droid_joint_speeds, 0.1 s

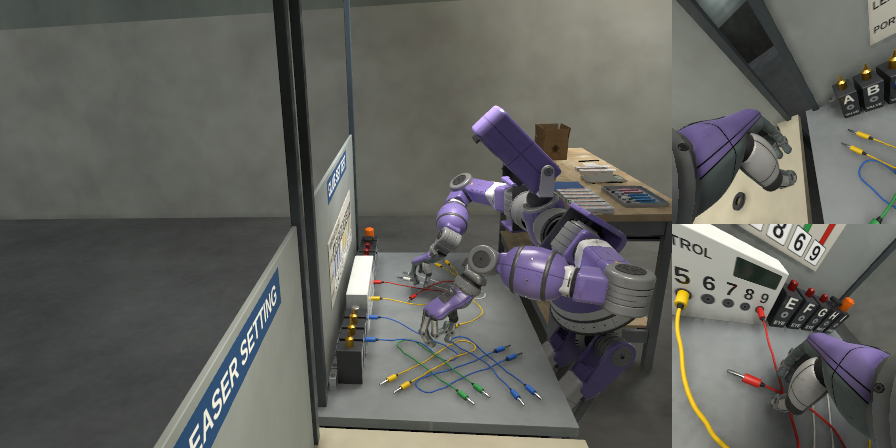R joints 112 76 -121 139 29 -87 127, 369 -320 52, 4 3 -100, 64 -77 0, 26, tips 16 26 125, 24 67 125, 6 67 125, -10 41 66. L joints 149 86 -118 124 66 -69 53, 462 351 224, 0 0 -100, -98 -17 0, 26, tips 15 -26 124, 23 -67 126, 6 -67 125, -10 -41 66. Torso joints 440. Base. Camera 731 1438 899, -3 -95 -32, -100 5 -5

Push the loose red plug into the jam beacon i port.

[0.00, -0.02, 0.00, -0.02, 0.01, 0.00, 0.00, 0.72, 0.000, 0.000, 0.000, 0.000, 0.000, 0.000, 0.000, 0.000, 0.000, 0.000, 0.000, 0.000, -0.01, -0.02, -0.01, -0.02, 0.00, 0.02, 0.00, 0.73, 0.000, 0.000, 0.000, 0.000, 0.000, 0.000, 0.000, 0.000, 0.000, 0.000, 0.000, 0.000, 0.000, -0.003, 0.005, 0.00]
